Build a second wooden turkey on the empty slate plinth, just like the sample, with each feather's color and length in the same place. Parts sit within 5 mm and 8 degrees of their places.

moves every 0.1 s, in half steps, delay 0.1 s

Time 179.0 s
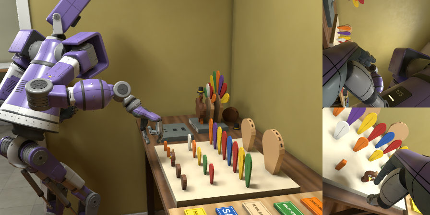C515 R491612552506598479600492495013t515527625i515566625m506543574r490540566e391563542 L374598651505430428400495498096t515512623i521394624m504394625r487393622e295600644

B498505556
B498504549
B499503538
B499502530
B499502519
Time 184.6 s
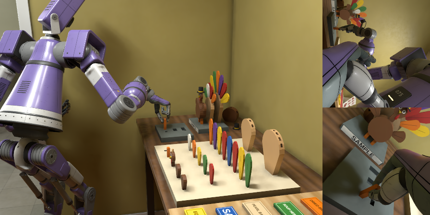C515 R501624653512597481598491516000t515536624i516558625m506545563r490543556e457590584 L365598652521430431403496475096t515512623i521394624m504394625r487393622e289600627

R500500500
R500502500
R500506500
R500512500
R500514500
R500512500t501508498i501492498
R500506500t500503499i500497499
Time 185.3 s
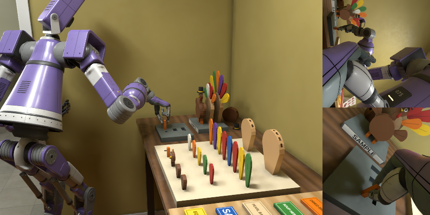C515 R501627653512598481598491516000t515536624i516558625m506545563r490543556e456591584 L365598652521430431403495475096t515512623i521394624m504394625r487393622e289600627

Rt500499500i500501500
Rt500499500i500501500
Rt500498500i500502500
R500500500t501498500i500502500
Rt500493500i499506500m500500502r500499502
Rr500499505
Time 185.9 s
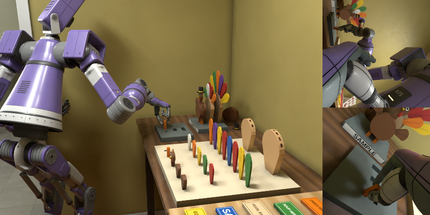C515 R501627653512597481598491516004t515534624i516561625m506545563r490543556e456591584 L365598652521430431403495475096t515512623i521394624m504394625r487393622e289600627

Rm500499507r500497506
Rm500499504r500498506
R500486502m500499507r500499505
R500468502m500500505r500500504
R504456483498502498500m500500505
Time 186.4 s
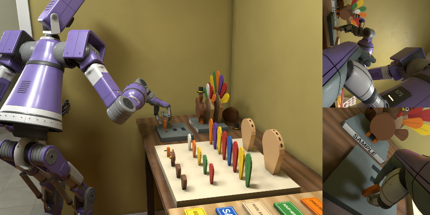C515 R501626653512597481598491516013t515527624i515567626m507544569r490540563e456591584 L365598652521430431403495475096t515512623i521394624m504394625r487393622e289600627

R511452454
R517462423496500501500e475466439
R518474404494498501500e457462428
R517482398492498499500e443464428
R514486393492500499500e433466431
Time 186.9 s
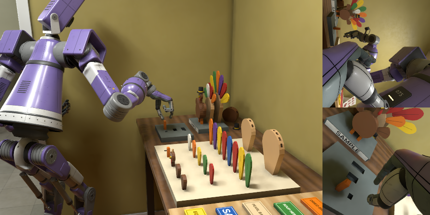C515 R504616639513597479598491516013t515527624i515567626m507543574r490540566e452584573 L365598652521431431403496475096t515512623i521394624m504394625r487393622e289600627

R512490393494500499500e428464438
R511492395494500499500
R506494392492500499500
R502496394492500499500
R500498391494500499500
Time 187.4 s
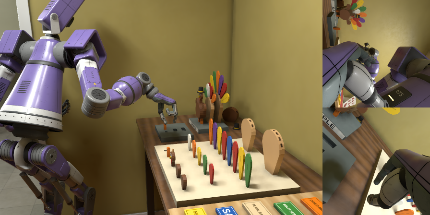C515 R507613610513595473598492517013t515527624i515567626m507543574r490540566e433575558 L365598652521431431403496475096t515512623i521394624m504394625r487393622e289600627

R496500393494500499500e429452468
R494502394494500499500
R493504396494500499500
R489508399494500499500
R486514405494498499500
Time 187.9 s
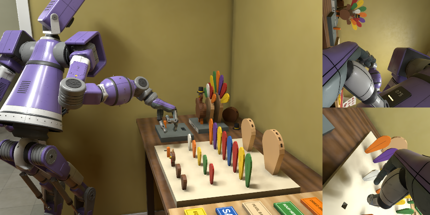C515 R506613582514594467598492518013t515527624i515567626m507543574r490540566e414563550 L365598652521430431403495475096t515512623i521394624m504394625r487393622e289600627

R490522435
R495532466498500500500
R498526488
R500512498
hold
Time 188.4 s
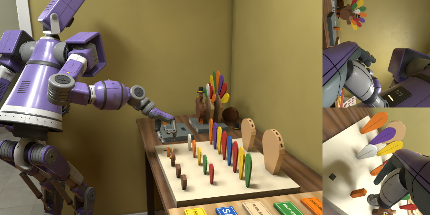C515 R504619567514593465598493519013t515527624i515567626m507543574r490540566e406560550 L365598652521430431403495475096t515512623i521394624m504394625r487393622e289600627

hold
R500518502
R500534500t500503500i500497500
R502542500t500505500i500494500
R500538500
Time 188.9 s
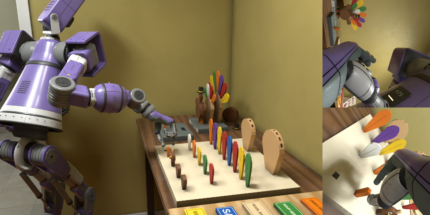C515 R503623567514592465598493519012t515528624i515566626m507543574r490540566e406563551 L365598652521430431403495475096t515512623i521394624m504394625r487393622e289600627

R500522500t500504500i501494500
Rt500504500i501494500
R500500500t500504500i501494500
Rt500502500
Rt501504498i501495498
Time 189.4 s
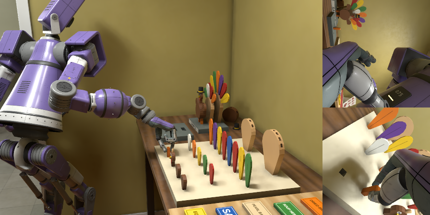C515 R504628567514592465598493519002t515533625i516558626m507544574r490540566e406567552 L365598652521430431403496475096t515512623i521394624m504394625r487393622e289600627

Rt501509497i501491496m500500498r500500498
R500498500t502512496i502489495m500500497r500500497
R500480500m500500497
R500462502i502490497m500500497r500500497
R501450520m500500497r500500497
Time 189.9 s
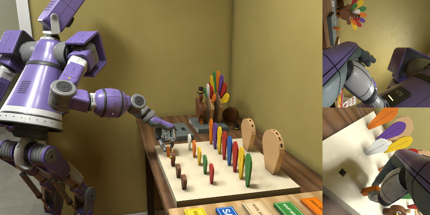C515 R504626567514592465598493519001t515534624i516556625m507544571r490540563e405566552 L365598652521430431403495475096t515512623i521394624m504394625r487393622e289600627

R500452542t501511497m500500497
R499468575m500500497r500501497
R499486599
R498496611i501489496m500500497r500501497e555548518
R499498613e570548524
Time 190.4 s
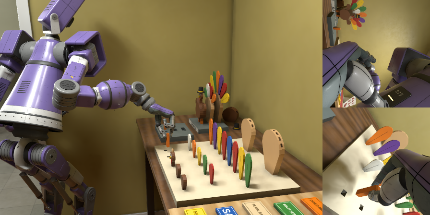C515 R503617581514592465598492519001t515535624i517557626m507544567r490541559e411567552 L365598652521430431403496475096t515512623i521394624m504394625r487393622e289600627

R499498615m500500497r500501498e579550531
R499498615
R498498611
R499498613m500501499r500501499
R499498613
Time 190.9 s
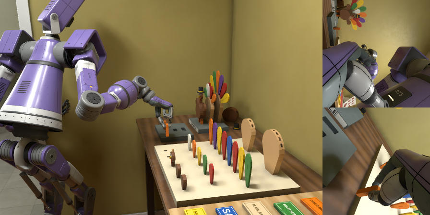C515 R503616611514592465598492519001t515534624i516556626m507544563r490542556e431580561 L365598652521430431403496475096t515512623i521394624m504394625r487393622e289600627

R499496613e599532578
R498500606e591522579
R498506595
R499518563
R499528533
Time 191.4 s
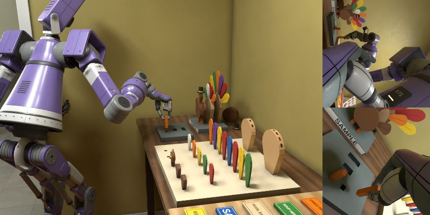C515 R503616640514592464598492519001t515534624i516556626m507545563r490543555e455589580 L365598652521430431403495475096t515512623i521394624m504394625r487393622e289600627

R500524512
hold
hold
hold
R500506500500502502500
R500512500500504502500
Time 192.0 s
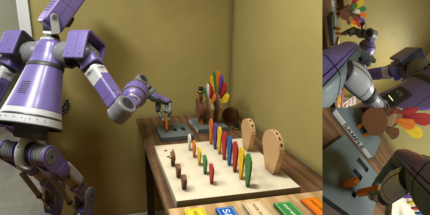C515 R503620644514592465598493519001t515534624i516556626m507545563r490543555e456590584 L365598652521430431403495475096t515512623i521394624m504394625r487393622e289600627

R500514500502504502500
R500512500
R502512500500502500500
R502512500
R500508500
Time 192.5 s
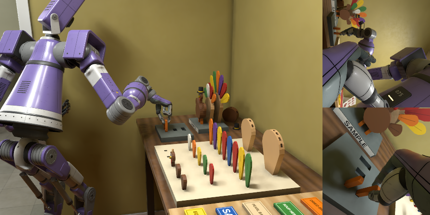C515 R503624644512593465599494516001t515534624i516556626m507545563r490543555e455592584 L365598652521430431403496475096t515512623i521394624m504394625r487393622e289600627

hold
hold
hold
R500506500
R500512500
R500514500
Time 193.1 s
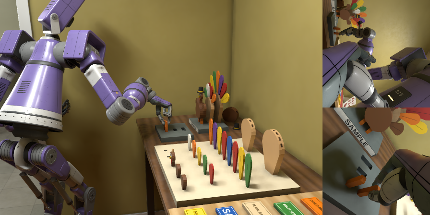C515 R503625644512593465599494516001t515534624i516556626m507545563r490543555e455592584 L365598652521430431403495475096t515512623i521394624m504394625r487393622e289600627

R500512500t501508497i501492497
Rt500503499i500497499
Rt500499500i500501500
Rt500499500i500501500
Rt501498500i500502500
Rt501498500i500502500
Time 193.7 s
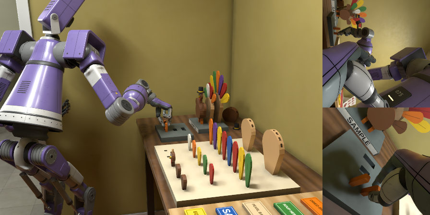C515 R503627644512593465599494516004t514533624i516558626m507545563r490543555e454593584 L365598652521430431403496475096t515512623i521394624m504394625r487393622e289600627

Rt500495500i499507500m500500502r500499502
Rt500494500i499508500r500499505
Rt500496500m500499507r500498507
Rm500499504r500498506
R500496500m499499507r500499505
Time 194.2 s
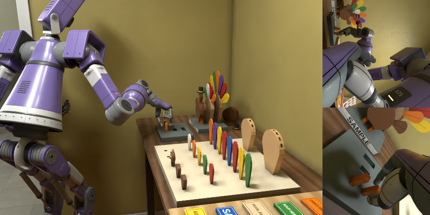C515 R503627644512593465599494516013t515527624i515566626m507544566r490542560e454593584 L365598652521430431403496475096t515512623i521394624m504394625r487393622e289600627

R498484502m499500505
R499468506m500500505r500500502
R499454508
R499446506r500500501e524488511
R501454504e522488509
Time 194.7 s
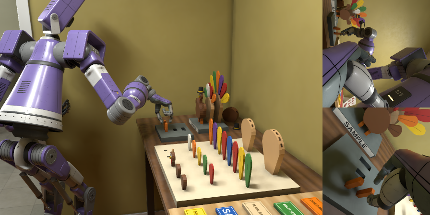C515 R503621645512593465599493516014t515526624i515567626m507543574r490540565e456592586 L365598652521430431403496475096t515512623i521394624m504394625r487393622e289600627

R500466502e515492508
R500482500500502500500
hold
hold
hold
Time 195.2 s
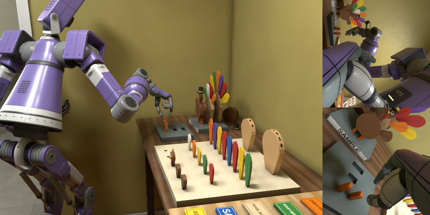C515 R503614646512593465599493515014t515526624i515567626m507543574r490540566e459590587 L365598652521430431403496475096t515512623i521394624m504394625r487393622e289600627

Rt500499500i500502500m499500501
Rt500490502i500512502m499500513
Rt500476502i504526502m498516537
Rt500468500i504529500m498547547
Rt500472497i507524496m499559535
Ri506514497m502542513
Rt500493498m502523501
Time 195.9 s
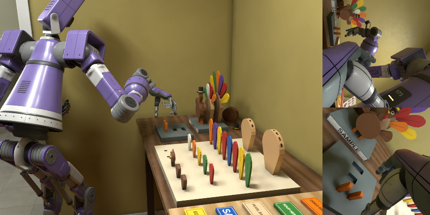C515 R503614646512593465599493515081t515495625i520598627m504584624r490540566e459590587 L365598652521430431403496475096t515512623i521394624m504394625r487393622e289600627

hold
hold
B501498504
B503491516
B507483531
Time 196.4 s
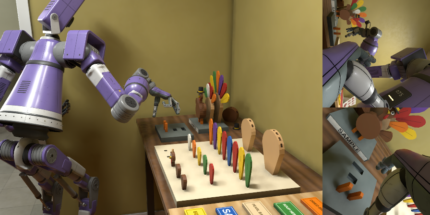C515 R503614646512593465599493515096t515488623i524606624m506607626r490540566e460590588 L365598652521430431403496475096t515512623i521394624m504394625r487393622e290600627

B510476544
B513471552
B514469556
B513471554
B511474549
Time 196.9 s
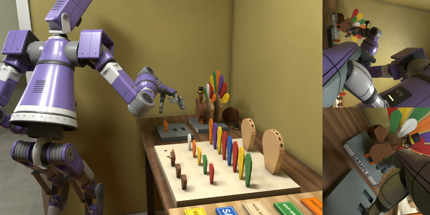C515 R512614669517593467595493531096t515488623i524606624m506607626r490540566e478590604 L375598653532431436409495460096t515512623i521394624m504394625r487393622e304600617

B508481537
B505489522
hold
hold
hold
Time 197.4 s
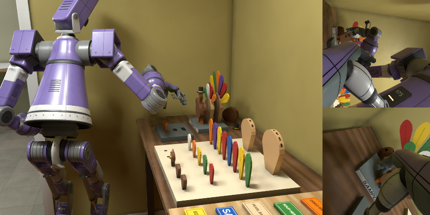C515 R515614687521593469591493542096t515488623i524606624m506607625r490540566e489590619 L381598655539430440414495449096t515512623i521394624m504394625r487393622e315600610

hold
hold
hold
R502500502
R510500511500496498500e493510505
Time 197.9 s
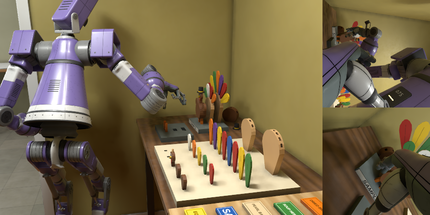C515 R515614686521593469591493541096t515488623i524606624m506607625r490540566e489590618 L380598655539430440414495449096t515512623i521394624m504394625r487393622e314600610

R524500523499490496500e484522513
R537502533499484492500e471534523
R548502539496478488500e462544532
R555502544492474485500e454550543
R560504548487472480500e445550555
